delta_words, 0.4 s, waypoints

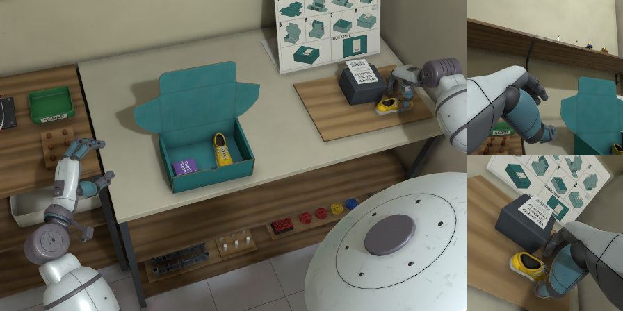R 633 1137 1124, 10 99 2, -26 1 97, 61, tips 21 17 153, 30 99 155, 6 99 154. L -270 999 715, 49 42 76, 35 71 -62, 61, tips 21 -18 153, 30 -99 155, 6 -99 155. Base. Camera 1995, 5 80 60, 100 -7 0

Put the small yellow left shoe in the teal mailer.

R right 1 down 19 near 1 tipaway 0 close 13t500506500i500491500m500492500 L right 0 open 1t500500500i500499500m499500500 B500500500
